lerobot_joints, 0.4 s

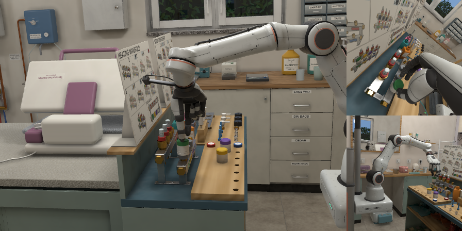R joints -16 25 77 -70 108 75, 660 35 1031, 2 0 -100, 2 -100 0, 39, tips 21 37 176, 34 97 178, 9 98 178, -14 61 79, -31 60 72. Torso joints 442. Base. Camera 450 1349 1435, 17 -95 -25, -98 -17 -5
{"j1.pos": -16.4, "j2.pos": 24.8, "j3.pos": 76.9, "j4.pos": -70.5, "j5.pos": 107.9, "j6.pos": 75.2, "grip.pos": 29, "thumb_x.pos": 21.5, "thumb_y.pos": 36.9, "thumb_z.pos": 176.5, "index_x.pos": 33.7, "index_y.pos": 97.1, "index_z.pos": 178.3, "middle_x.pos": 8.7, "middle_y.pos": 97.7, "middle_z.pos": 177.9, "ring_x.pos": -14.3, "ring_y.pos": 61.3, "ring_z.pos": 79.4, "little_x.pos": -31.3, "little_y.pos": 59.7, "little_z.pos": 72.2, "t1.pos": 441.6, "forward.pos": 0.0, "left.pos": 0.0, "turn_left.pos": 0.0}

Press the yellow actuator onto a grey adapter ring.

{"j1.pos": -12.1, "j2.pos": 10.1, "j3.pos": 99.7, "j4.pos": -65.3, "j5.pos": 89.3, "j6.pos": 77.4, "grip.pos": 37, "thumb_x.pos": 21.5, "thumb_y.pos": 30.3, "thumb_z.pos": 176.5, "index_x.pos": 33.7, "index_y.pos": 102.3, "index_z.pos": 178.3, "middle_x.pos": 8.7, "middle_y.pos": 103.0, "middle_z.pos": 177.9, "ring_x.pos": -14.2, "ring_y.pos": 58.1, "ring_z.pos": 89.7, "little_x.pos": -30.6, "little_y.pos": 56.3, "little_z.pos": 80.3, "t1.pos": 441.5, "forward.pos": -0.1, "left.pos": 0.0, "turn_left.pos": 0.0}
